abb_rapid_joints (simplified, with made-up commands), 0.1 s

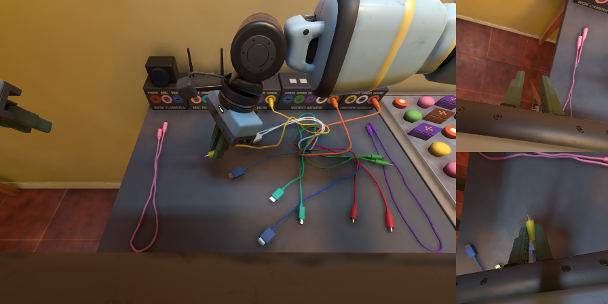R joints 130 21 -97 105 111 -68 -36, 420 24 109, -14 31 -94, 90 44 1, 11. L joints 151 79 -101 132 -88 89 -127, 418 348 186, 35 0 -94, 1 -100 1, 25. Torso joints 386. Base. Head 0 55. Camera 193 0 428, 57 0 -82, 0 -100 0
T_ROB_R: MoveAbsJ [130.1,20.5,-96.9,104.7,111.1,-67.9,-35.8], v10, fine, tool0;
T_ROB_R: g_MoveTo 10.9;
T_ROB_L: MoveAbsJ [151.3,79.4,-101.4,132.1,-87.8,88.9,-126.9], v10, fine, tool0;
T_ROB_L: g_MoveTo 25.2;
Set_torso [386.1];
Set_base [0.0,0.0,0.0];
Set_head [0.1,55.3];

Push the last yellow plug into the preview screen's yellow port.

T_ROB_R: MoveAbsJ [132.0,29.2,-98.4,108.9,109.3,-66.3,-25.7], v400, fine, tool0;
T_ROB_R: g_MoveTo 0.2;
T_ROB_L: MoveAbsJ [151.0,79.4,-101.7,132.2,-88.1,88.7,-126.9], v30, fine, tool0;
Set_torso [388.4];
Set_base [0.2,0.0,0.0];
Set_head [0.0,55.2];
